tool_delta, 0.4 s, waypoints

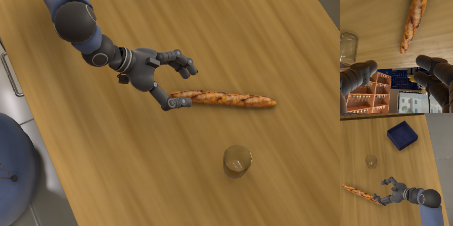R 16 1305 612, 77 64 -6, 6 2 100, 61, tips 0 -43 176, 15 41 178, -15 41 178. Camera 1454, -2 92 38, 100 2 0

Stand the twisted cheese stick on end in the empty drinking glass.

R517519526489496523501t500500500i500500500m500500500
